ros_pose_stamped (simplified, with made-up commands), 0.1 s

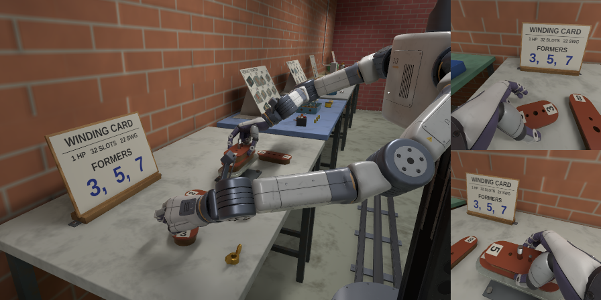R 615 -64 102, 31 44 -84, 91 -40 12, 54, tips 15 12 124, 24 84 125, 6 78 125, -10 43 56, -22 42 51. L 745 323 56, 10 -64 -76, -99 -2 -11, 83, tips 15 2 124, 24 -96 125, 6 -95 125, -10 -40 66, -22 -39 60. Base. Camera 616 943 449, 5 -94 -33, -100 -5 0
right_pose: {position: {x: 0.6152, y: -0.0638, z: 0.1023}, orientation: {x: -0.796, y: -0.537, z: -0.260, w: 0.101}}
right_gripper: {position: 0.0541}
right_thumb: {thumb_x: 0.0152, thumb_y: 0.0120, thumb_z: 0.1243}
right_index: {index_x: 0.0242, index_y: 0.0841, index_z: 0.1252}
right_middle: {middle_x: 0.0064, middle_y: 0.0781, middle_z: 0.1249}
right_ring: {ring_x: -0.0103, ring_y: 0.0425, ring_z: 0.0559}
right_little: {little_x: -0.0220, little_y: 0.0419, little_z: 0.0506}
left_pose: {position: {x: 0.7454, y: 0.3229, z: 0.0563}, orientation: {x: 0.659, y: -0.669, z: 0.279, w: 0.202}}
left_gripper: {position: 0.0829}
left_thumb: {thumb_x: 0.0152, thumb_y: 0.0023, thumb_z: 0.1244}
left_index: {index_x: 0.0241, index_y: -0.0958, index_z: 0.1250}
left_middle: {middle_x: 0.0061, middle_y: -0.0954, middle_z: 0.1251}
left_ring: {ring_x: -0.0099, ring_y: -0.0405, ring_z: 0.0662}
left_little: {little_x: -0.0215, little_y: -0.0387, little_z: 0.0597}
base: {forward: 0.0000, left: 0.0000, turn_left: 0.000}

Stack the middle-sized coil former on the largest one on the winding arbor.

right_pose: {position: {x: 0.6153, y: -0.0640, z: 0.1026}, orientation: {x: -0.796, y: -0.537, z: -0.260, w: 0.101}}
right_gripper: {position: 0.0577}
right_thumb: {thumb_x: 0.0152, thumb_y: 0.0090, thumb_z: 0.1243}
right_index: {index_x: 0.0242, index_y: 0.0871, index_z: 0.1252}
right_middle: {middle_x: 0.0064, middle_y: 0.0811, middle_z: 0.1249}
right_ring: {ring_x: -0.0104, ring_y: 0.0411, ring_z: 0.0559}
right_little: {little_x: -0.0214, little_y: 0.0411, little_z: 0.0512}
left_pose: {position: {x: 0.7454, y: 0.3229, z: 0.0565}, orientation: {x: 0.659, y: -0.669, z: 0.279, w: 0.202}}
left_thumb: {thumb_x: 0.0153, thumb_y: 0.0027, thumb_z: 0.1246}
left_index: {index_x: 0.0241, index_y: -0.0963, index_z: 0.1255}
left_middle: {middle_x: 0.0061, middle_y: -0.0955, middle_z: 0.1257}
left_little: {little_x: -0.0213, little_y: -0.0387, little_z: 0.0598}
base: {forward: -0.0001, left: -0.0002, turn_left: 0.000}
